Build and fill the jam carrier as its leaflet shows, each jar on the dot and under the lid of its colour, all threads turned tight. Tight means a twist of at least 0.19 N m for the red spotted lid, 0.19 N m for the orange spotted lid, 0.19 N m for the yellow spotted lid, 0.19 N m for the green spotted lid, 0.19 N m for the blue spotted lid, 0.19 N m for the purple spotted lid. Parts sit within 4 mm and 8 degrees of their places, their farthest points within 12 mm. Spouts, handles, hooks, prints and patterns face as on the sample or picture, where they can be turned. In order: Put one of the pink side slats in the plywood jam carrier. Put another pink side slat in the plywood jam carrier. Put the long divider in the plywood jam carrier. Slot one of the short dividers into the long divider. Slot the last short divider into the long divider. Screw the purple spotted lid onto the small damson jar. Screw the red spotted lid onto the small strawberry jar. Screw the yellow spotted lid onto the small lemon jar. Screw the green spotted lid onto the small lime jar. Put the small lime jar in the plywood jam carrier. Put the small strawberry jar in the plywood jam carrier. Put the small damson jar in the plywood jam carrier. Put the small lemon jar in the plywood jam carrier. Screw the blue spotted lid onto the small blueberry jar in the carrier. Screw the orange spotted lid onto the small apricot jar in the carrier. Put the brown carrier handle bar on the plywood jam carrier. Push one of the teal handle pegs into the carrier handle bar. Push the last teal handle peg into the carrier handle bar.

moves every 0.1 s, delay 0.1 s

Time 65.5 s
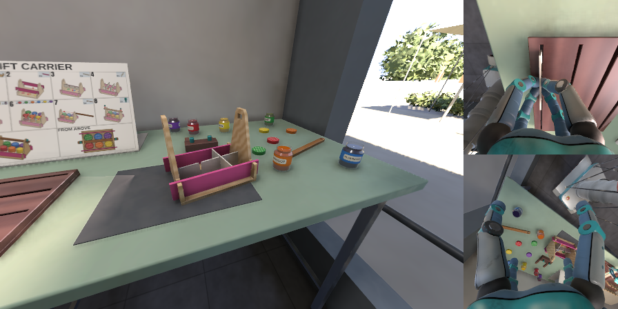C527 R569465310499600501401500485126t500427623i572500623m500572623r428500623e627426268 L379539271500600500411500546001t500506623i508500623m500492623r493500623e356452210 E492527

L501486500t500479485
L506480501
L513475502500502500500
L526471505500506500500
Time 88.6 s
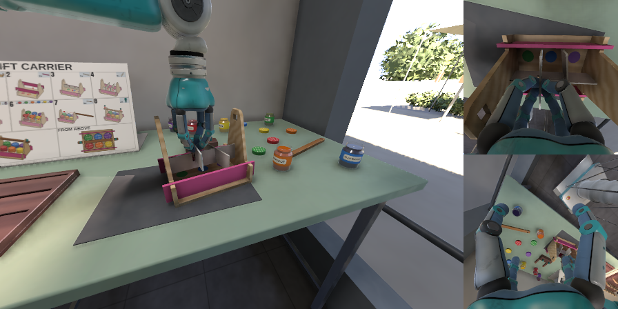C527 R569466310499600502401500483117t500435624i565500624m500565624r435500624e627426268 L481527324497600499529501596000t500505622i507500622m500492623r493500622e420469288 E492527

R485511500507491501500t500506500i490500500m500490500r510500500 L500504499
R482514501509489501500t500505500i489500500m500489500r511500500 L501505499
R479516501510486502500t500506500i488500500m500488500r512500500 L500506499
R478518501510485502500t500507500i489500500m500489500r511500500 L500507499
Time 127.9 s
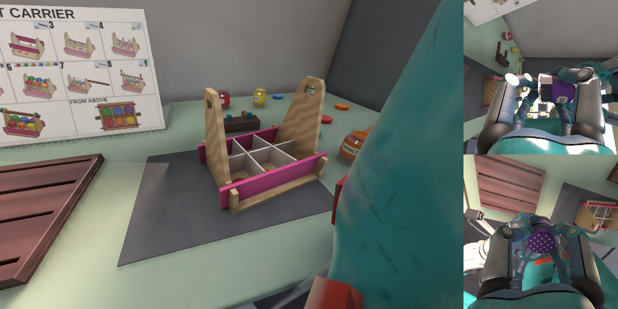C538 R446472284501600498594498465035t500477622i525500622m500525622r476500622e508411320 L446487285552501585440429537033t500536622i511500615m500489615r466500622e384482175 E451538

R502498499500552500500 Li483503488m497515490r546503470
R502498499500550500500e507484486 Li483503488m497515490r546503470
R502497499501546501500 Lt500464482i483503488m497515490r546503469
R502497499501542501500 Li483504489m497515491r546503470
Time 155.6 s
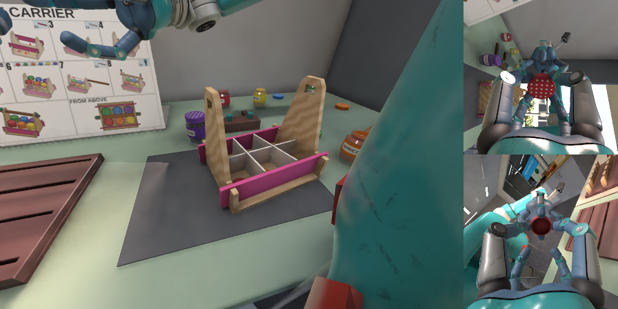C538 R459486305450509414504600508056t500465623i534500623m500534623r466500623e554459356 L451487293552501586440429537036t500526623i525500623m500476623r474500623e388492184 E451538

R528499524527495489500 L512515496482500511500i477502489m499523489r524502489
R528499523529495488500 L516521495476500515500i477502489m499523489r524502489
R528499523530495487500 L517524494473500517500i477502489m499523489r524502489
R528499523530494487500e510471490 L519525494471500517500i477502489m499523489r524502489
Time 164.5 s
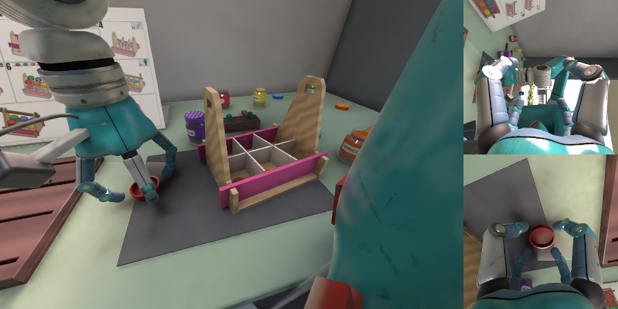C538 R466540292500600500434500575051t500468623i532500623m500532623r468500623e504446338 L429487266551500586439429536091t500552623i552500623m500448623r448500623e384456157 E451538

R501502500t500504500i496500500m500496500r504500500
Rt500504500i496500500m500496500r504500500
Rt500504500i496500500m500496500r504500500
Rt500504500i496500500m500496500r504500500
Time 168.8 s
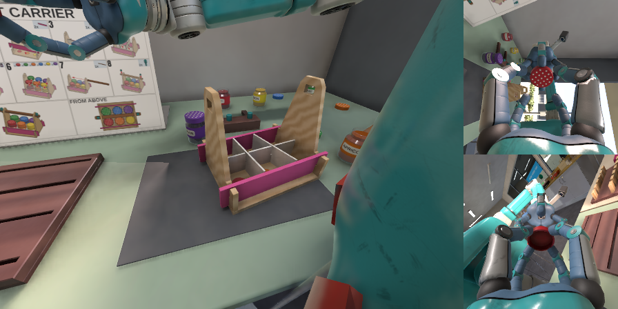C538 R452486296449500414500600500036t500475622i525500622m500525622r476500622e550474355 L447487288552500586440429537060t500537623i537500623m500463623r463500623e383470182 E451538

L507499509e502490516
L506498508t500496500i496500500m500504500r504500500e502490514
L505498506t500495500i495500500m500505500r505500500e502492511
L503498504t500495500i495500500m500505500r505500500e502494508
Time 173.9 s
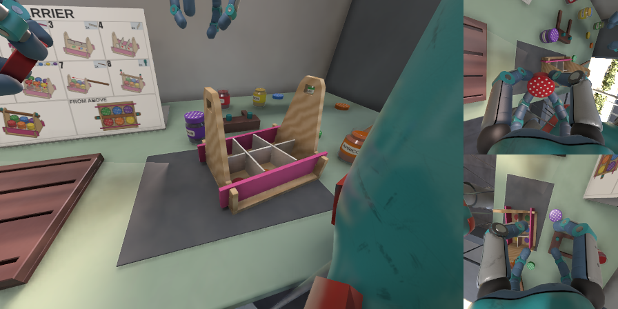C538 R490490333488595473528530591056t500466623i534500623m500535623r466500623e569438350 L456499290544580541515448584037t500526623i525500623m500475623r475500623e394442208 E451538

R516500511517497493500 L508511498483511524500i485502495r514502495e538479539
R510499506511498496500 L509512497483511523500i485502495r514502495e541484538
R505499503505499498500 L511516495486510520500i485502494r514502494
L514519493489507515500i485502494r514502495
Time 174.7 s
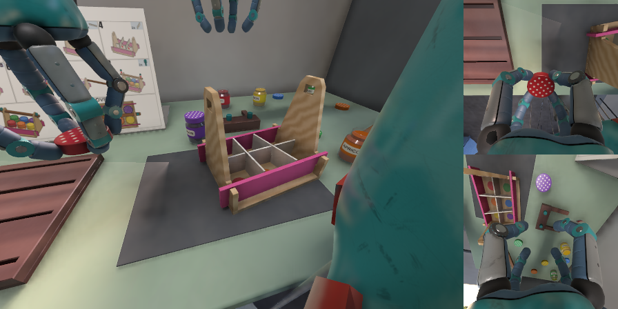C538 R498491339501600500525500597056t500466623i534500623m500535623r466500623e569436349 L465516284500600500551500586037t500526623i525500623m500475623r475500623e420435235 E451538

L520530488t500489496i485502494r514502495e511513511
L516529491i485502494r514502495e509515510
L510527494i485502494r514502495e507514508
L505523496i485502494r514502495
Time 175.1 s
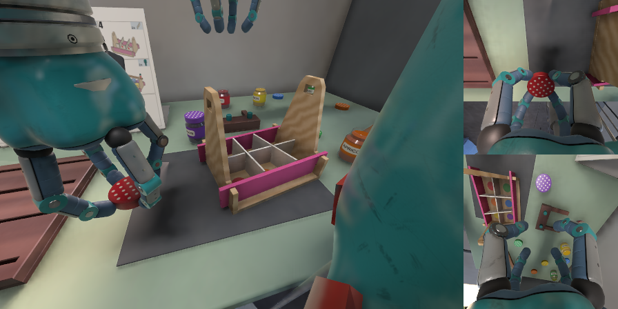C538 R498491339501600500525500597056t500466623i534500623m500535623r466500623e569436349 L474530280500600500551500586037t500526623i525500623m500475623r475500623e425441240 E451538

L502518498i485502494r514502495
L501514500i485502494r514502495e499515503
L501510500i485502494r514502494e495517501
L501507500i485502494r514502494e497513501
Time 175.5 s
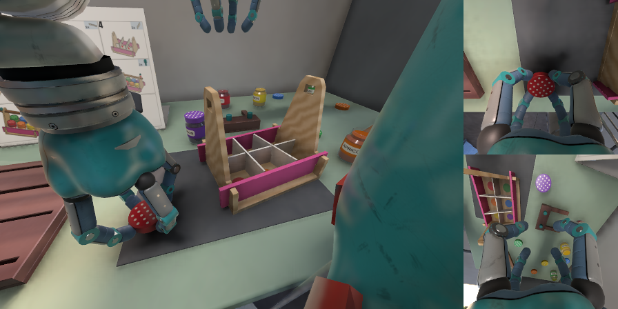C538 R498491339500600500525500597056t500466623i534500623m500535623r466500623e569436349 L475539279500600500551500586037t500526623i525500623m500475623r475500623e426447242 E451538

L500504500i485502494m500514495r514502495e498506500
Li485502494r514502495e499503500
L501500499i485502494r514502495
Li485502494r514502495
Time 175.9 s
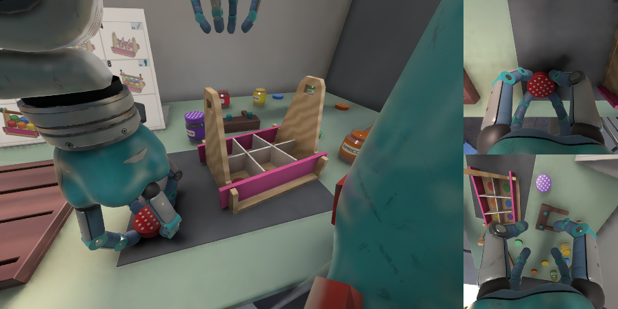C538 R498491339500600500525500597056t500466623i534500623m500535623r466500623e569436349 L475541279500600500551500586037t500526623i525500623m500475623r475500623e425450242 E451538

Li485502494r514502495
Li485502494r514502494
Lt500491496i488502495m500511496r512502495
L500499499t500497499i495501499m500504499r505501499
L500498499t500501500i501500500m500499500r499500500
Lt500502500i502500500m500498500r498500500
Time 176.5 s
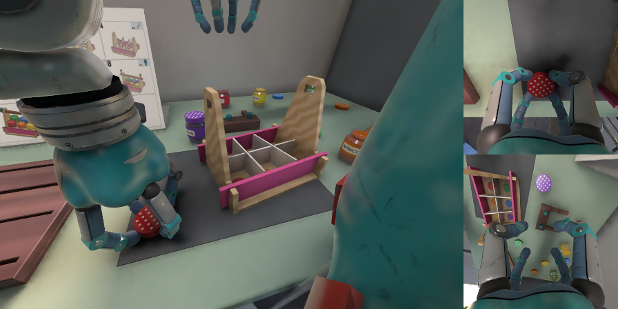C538 R498491339500600500525500597056t500466623i534500623m500535623r466500623e569436349 L475541279500600500551500586039t500527623i526500623m500474623r474500623e425450242 E451538

Lt500503500i503500500m500497500r497500500
Lt500504500i504500500m500496500r496500500
Lt500508500i509500500m500491500r491500500
hold
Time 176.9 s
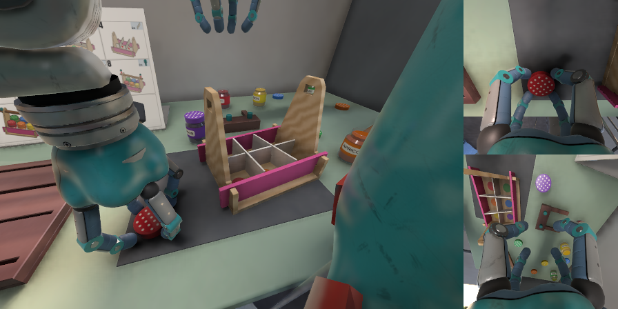C538 R498491339500600500525500597056t500466623i534500623m500535623r466500623e569436349 L475541279500600500551500586047t500531623i530500623m500470623r470500623e425450242 E451538

hold
hold
hold
hold
L501494500
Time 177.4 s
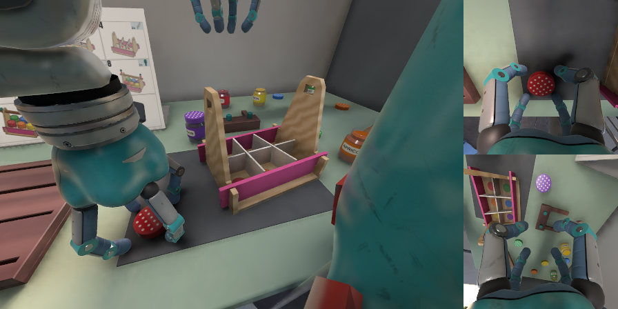C538 R498491339500600500525500597056t500466623i534500623m500535623r466500623e569436349 L475541279500600500551500586059t500537623i536500623m500464623r463500623e425450242 E451538

R501499499500499500500 L501489500
R499499495500497500500 L499481499500500499500
R497499490500495500500 L497473498502499497500t500504500i504500500m500496500r496500500
R493500483500491501500e490495500 L491468497505497493500t500512500i512500500m500487500r488500500
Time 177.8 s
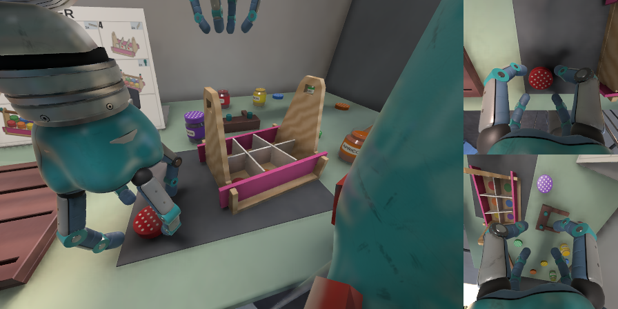C538 R497491338501600500522500597056t500466623i534500623m500535623r466500623e569436349 L474535279501600500551499586060t500537623i537500623m500463623r463500623e424448241 E451538

R489501475500486501500 L484467495509494488500t500515500i515500500m500485500r485500500
R485502466500481500500 L476468492513491482500m500488500e450488455
R483503460500477500500 L471470490516489478500e443497441
R482503457500475500500 L469471489518489476500e444507431
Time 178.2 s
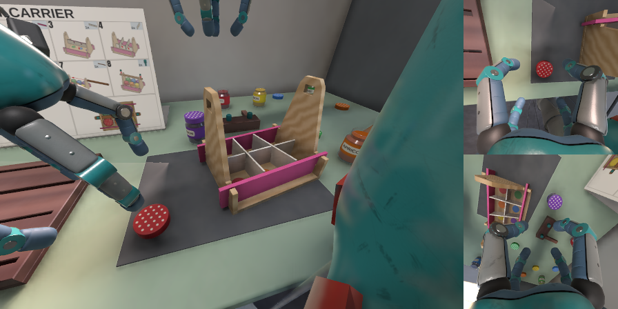C538 R492492326500600500498500600056t500466623i534500623m500535623r466500623e562434350 L467521277521596518539475589089t500551623i550500623m500449623r449500623e408441228 E451538

R481502455500474500500 L468472488518488475500e452516426
R480503454500474501500 L467472489519488474500i501500500e461523423
R481504455499475500500 L468472489519488474500e472528425
R484506459499477500500 L470473490518488475500
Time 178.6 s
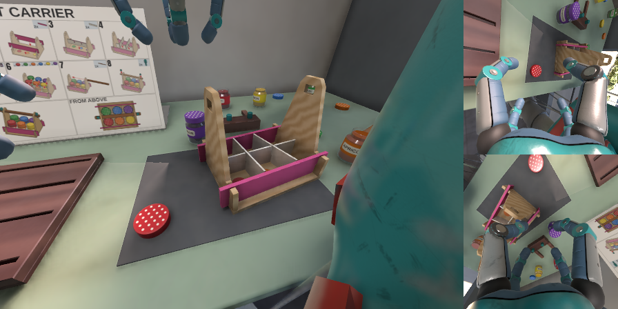C538 R484494307500600501460499592056t500466623i534500623m500535623r466500623e544433350 L453509273548573548507441581091t500552623i552500623m500448623r448500623e388447196 E451538

R486510463500481501500 L472475491517489476500
R491511472500487501500 L477479493514491481500e497555447
R495510481499493500500 L483484494511493486500e504566459
R497510486499496500500 L487487496509495488500e511572470
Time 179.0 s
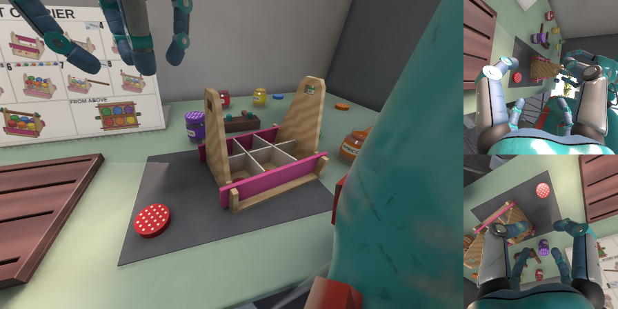C538 R478499293500600500439500579056t500466623i534500623m500535623r466500623e527434346 L442498270558542570475427564091t500552623i552500623m500448623r448500623e382465169 E451538

R497511487500496500500 L488488496508495489500e519574477
R497513485500496500500 L486487496509494488500e528577483
R497521483500497500500 L483484495511493486500e542586490
R498528483 L481482494512492484500e555588501
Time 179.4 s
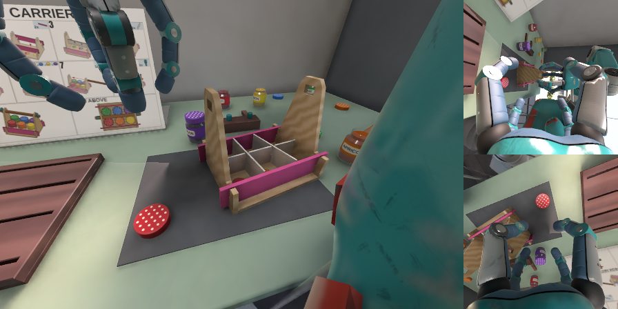C538 R476505286500600500434500575056t500466623i534500623m500535623r466500623e519436344 L436493268558521579458425551091t500552623i552500623m500448623r448500623e390496158 E451538

R499531484 L482485495510492486500e553568508
R499533485 L487490496507494490500e540543511
R499533489 L493494498504497495500e522521508
R500531494 L498497499e508507503
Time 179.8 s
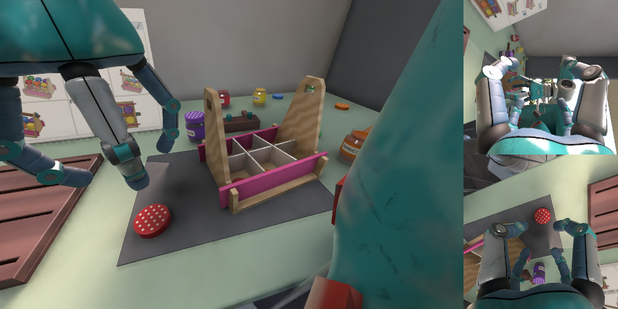C538 R475519280500600500434500575056t500466623i534500623m500535623r466500623e509444341 L429487266552501585440429537091t500552623i552500623m500448623r448500623e411525160 E451538

R501526497
R501520499
R501513499
R501508499
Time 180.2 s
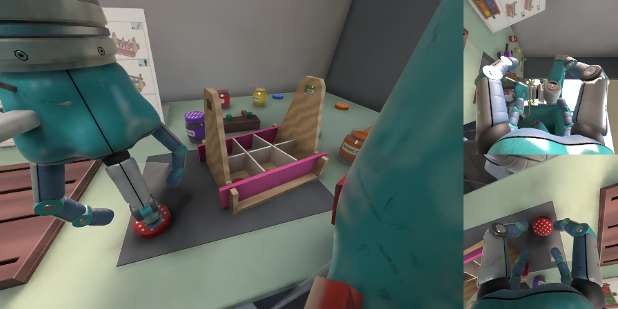C538 R475531279500600500434500575056t500466623i534500623m500535623r466500623e505453340 L429487266552500585440429537091t500552623i552500623m500448623r448500623e413527161 E451538

hold
R500500500
hold
hold
R500500500
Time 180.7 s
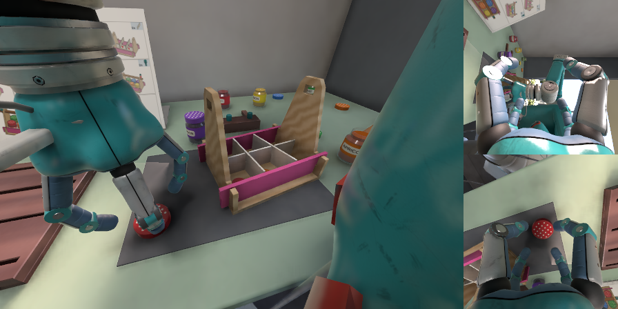C538 R475532279500600500434500575056t500466623i534500623m500535623r466500623e505455340 L429487266552500585440429537091t500552623i552500623m500448623r448500623e413527161 E451538

R500502499
R500505499
R499507500
R499510500
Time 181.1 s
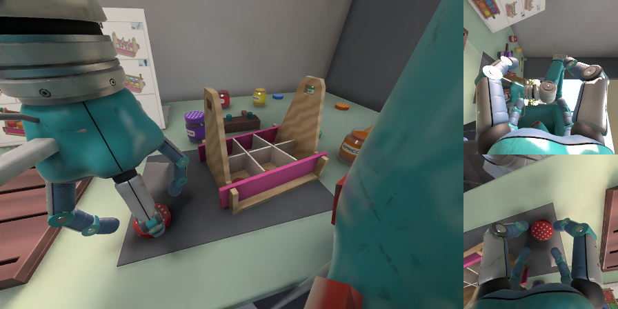C538 R475534279500600500434500575056t500466623i534500623m500535623r466500623e504456340 L429487266552500585440429537091t500552623i552500623m500448623r448500623e413527161 E451538

R500512499
R500511499
R500509500t500504500i496500500m500496500r504500500
R500506500t500505500m500495500
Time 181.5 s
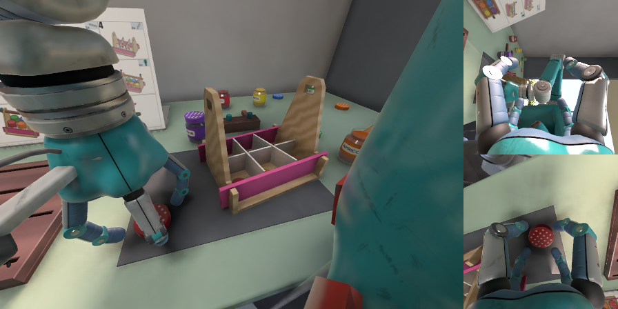C538 R474539279500600500434500575055t500466623i534500623m500534623r466500623e503459339 L429487266552500585440429537091t500552623i552500623m500448623r448500623e413527161 E451538

R501503499t500505500i496500500m500495500r504500500e498501498
Rt500505500i496500500m500495500r504500500e498498498
Rt500505500i496500500m500495500r504500500
Rt500505500i496500500m500495500r504500500
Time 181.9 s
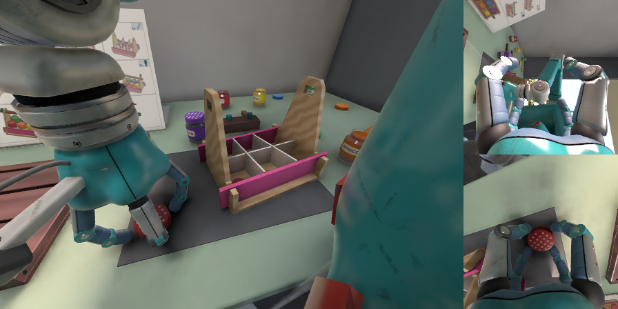C538 R474541279500600500434500575043t500472623i529500623m500529623r471500623e503460339 L429487266552500585440429537091t500552623i552500623m500448623r448500623e413527161 E451538

Rt500505500i496500500m500498500r504500500
R500499500t500500499i496500501m500500499r504500501
Rt500502499i499500500m500498499r501500500
Rt500516493i481500491m500478490r520500491
R501498500t500528485i464500477m500462477r536500477
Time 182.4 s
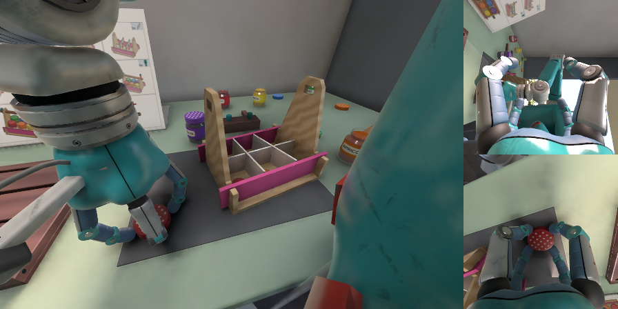C538 R474541279500600500434500575040t500474623i526500623m500527623r473500624e503460339 L429487266552500585440429537091t500552623i552500623m500448623r448500623e413527161 E451538

R501492500t500535476i457500465m500454464r544500464
R500485503i458500466m500455465r543500465
R498477514500504500500i458500468m500456466r543500467
R496471529500508500500t500533477
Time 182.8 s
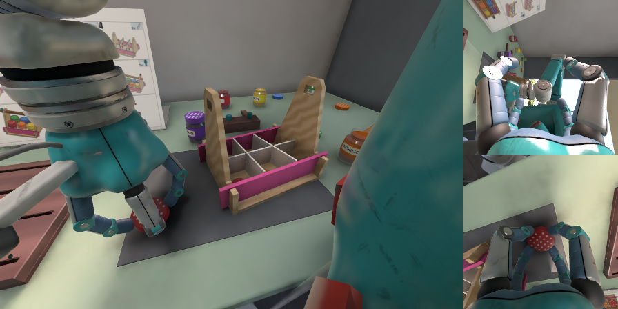C538 R474537280500600500434500575035t500477622i524500622m500525622r475500622e504458339 L429487266552500585440429537091t500552623i552500623m500448623r448500623e413527161 E451538

R496473544500512500500
R497476554501516500500
R499481559501519500500
R501484560500522500500
